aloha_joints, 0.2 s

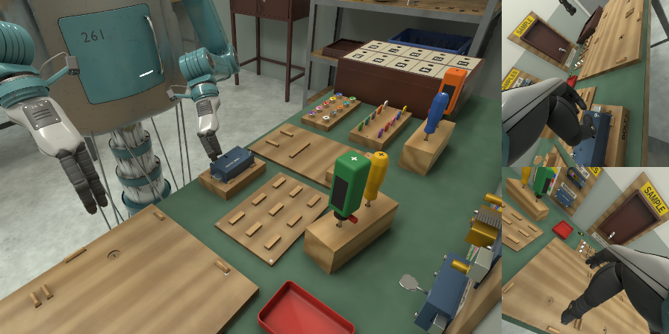R joints 29 36 -27 135 25 -104 43, 424 -209 1005, 0 0 -100, 100 0 0, 96, tips 15 -12 123, 21 106 124, 4 106 125. L joints 6 22 -42 128 -3 -72 13, 369 76 882, 21 8 -97, -82 56 -13, 4, tips 17 -33 106, 18 -61 108, 7 -43 74. Torso joints 364. Base. Camera 884 -252 1317, -60 51 -61, 67 75 -3
[0.102, 0.380, -0.733, 2.242, -0.052, -1.261, 0.219, 0.04, 0.017, -0.033, 0.106, 0.018, -0.061, 0.108, 0.007, -0.043, 0.074, 0.502, 0.622, -0.464, 2.353, 0.432, -1.808, 0.759, 1.00, 0.015, -0.012, 0.123, 0.021, 0.106, 0.124, 0.004, 0.106, 0.125, 0.364, 0.000, 0.000, 0.000]

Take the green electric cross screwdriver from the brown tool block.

[0.127, 0.370, -0.724, 2.291, -0.031, -1.334, 0.208, 0.04, 0.017, -0.033, 0.106, 0.018, -0.061, 0.108, 0.006, -0.043, 0.074, 0.502, 0.622, -0.464, 2.353, 0.432, -1.808, 0.759, 1.00, 0.015, -0.012, 0.123, 0.021, 0.106, 0.124, 0.004, 0.106, 0.125, 0.364, 0.000, 0.000, 0.000]
